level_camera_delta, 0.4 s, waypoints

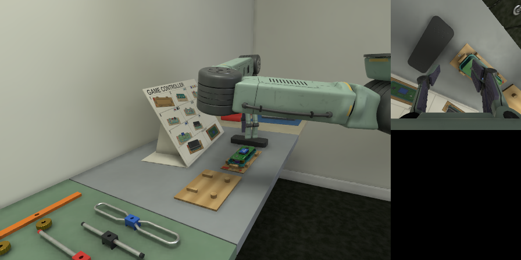R 188 262 841, 0 100 0, 14 0 -99, 69. Base. Camera 342, -1 28 96, 100 4 0

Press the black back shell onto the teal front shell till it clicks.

R522498562500573499501 B500500500
